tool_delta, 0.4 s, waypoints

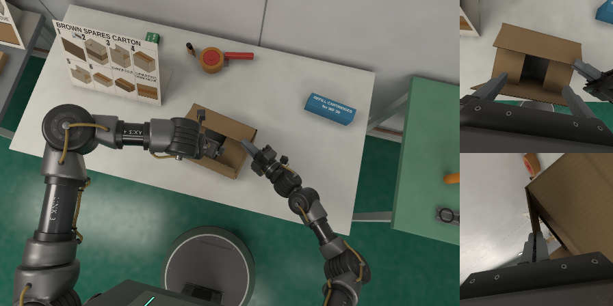R 51 1039 265, -67 19 72, -18 90 -40, 3. L -80 958 248, 13 95 28, 91 0 -41, 110. Base. Camera 1271, 0 98 22, 100 0 0

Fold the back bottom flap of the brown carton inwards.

R504530502516500465497 L423498510500513500500 B500500500
